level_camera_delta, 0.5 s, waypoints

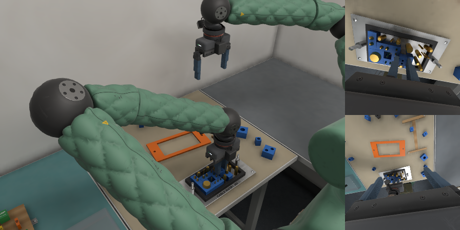R 125 511 909, 0 100 0, 80 0 60, 110. L 156 787 713, 0 100 0, 80 0 59, 20. Camera 1653, -1 61 79, 100 1 0

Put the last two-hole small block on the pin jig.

R500500500500500500500 L498497502501500501517
